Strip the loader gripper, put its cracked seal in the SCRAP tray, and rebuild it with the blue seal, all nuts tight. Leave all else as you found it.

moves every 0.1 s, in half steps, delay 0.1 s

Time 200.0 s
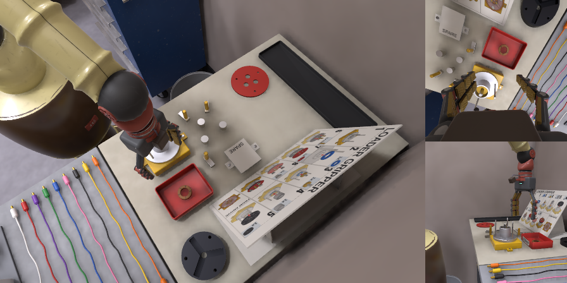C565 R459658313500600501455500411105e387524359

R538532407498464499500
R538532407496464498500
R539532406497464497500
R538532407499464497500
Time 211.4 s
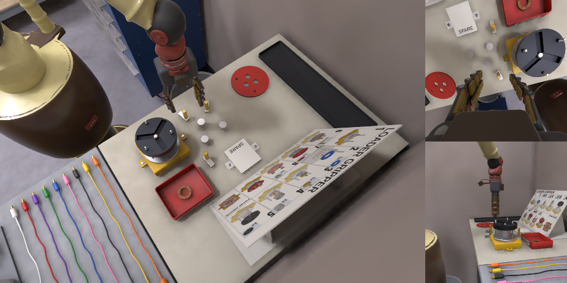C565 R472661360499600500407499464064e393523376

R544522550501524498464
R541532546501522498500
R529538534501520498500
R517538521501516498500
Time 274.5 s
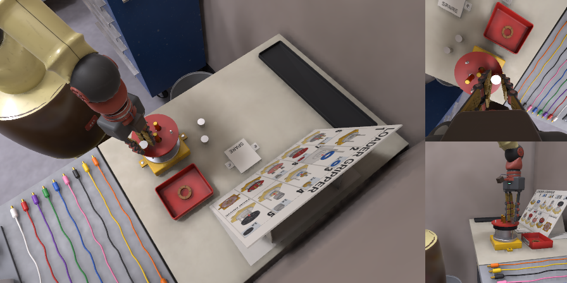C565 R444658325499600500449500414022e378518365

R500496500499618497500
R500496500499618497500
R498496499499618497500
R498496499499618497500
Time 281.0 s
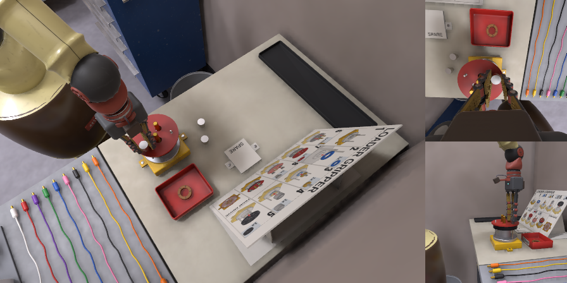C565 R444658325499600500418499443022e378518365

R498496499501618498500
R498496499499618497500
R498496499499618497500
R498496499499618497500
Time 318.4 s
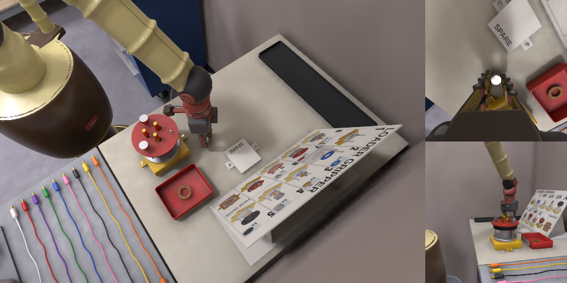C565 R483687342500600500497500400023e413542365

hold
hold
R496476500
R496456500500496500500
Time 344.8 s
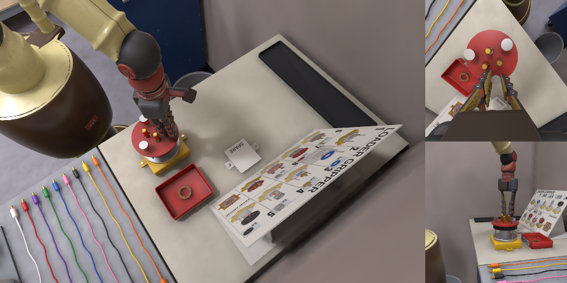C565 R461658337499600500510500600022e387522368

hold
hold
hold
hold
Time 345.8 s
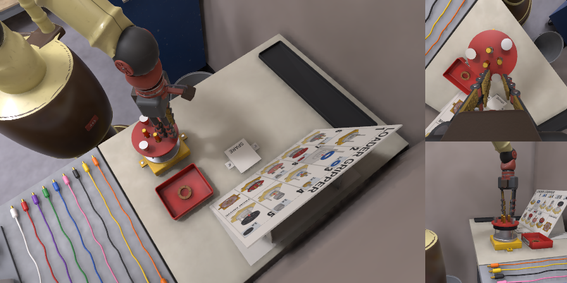C565 R462655337500600500510500600030e385520369

R488462503502500501540
R480466506502500501540
R472468510500500500540
R468470512500500500540
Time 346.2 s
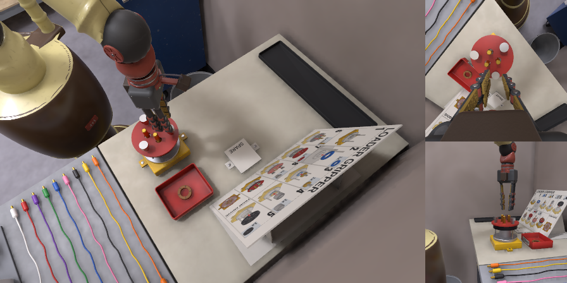C565 R460647338500600500510500600031e380517371

R467470512500500500540
R467472510499500502540
R469474511499500502540
R468476512502500501540
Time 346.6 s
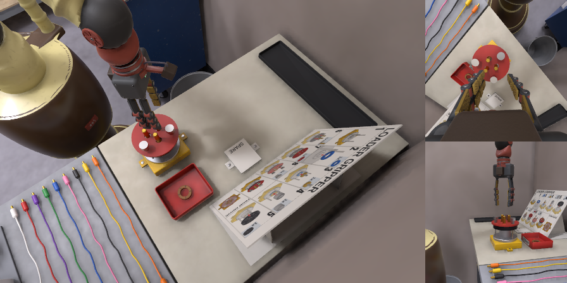C565 R453641340500600500510500600062e373513374

R467474512502500501540
R465472511500500500540
R467474512500500500540
R466476514500500500540
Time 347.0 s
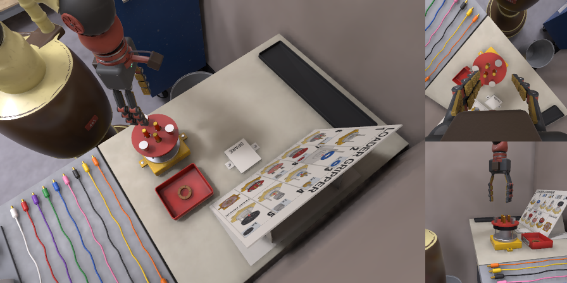C565 R447637343500600500510500600084e365511378

R467474512502500501540
R467476510
R481484505
hold
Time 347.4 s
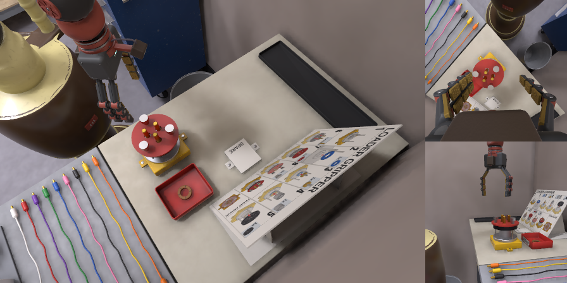C565 R441632346500600500510500600118e358509381

R498498499499500502500
hold
hold
hold
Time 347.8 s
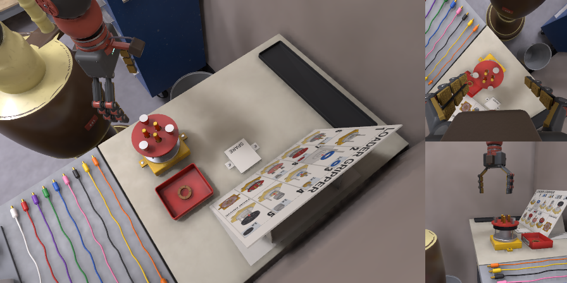C565 R440632346499600500510500600132e357508381

hold
hold
hold
hold
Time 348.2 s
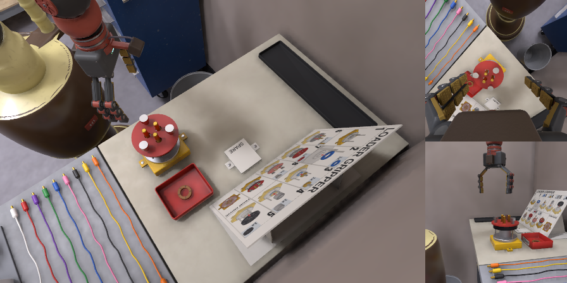C565 R440632346500600500510500600132e357508381

hold
hold
hold
hold
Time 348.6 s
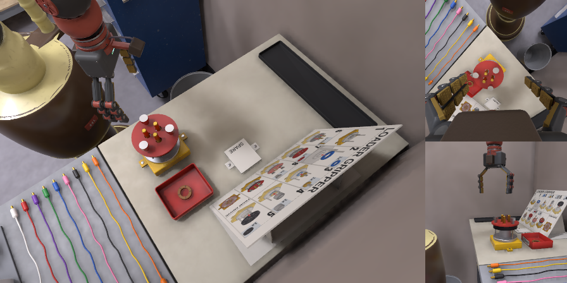C565 R440632346499600500510500600132e357508381

hold
hold
hold
hold
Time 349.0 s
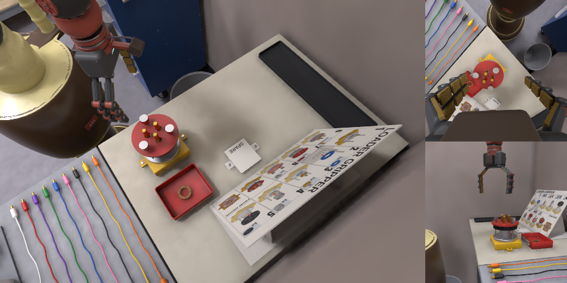C565 R440632346499600500510500600132e357508381

done
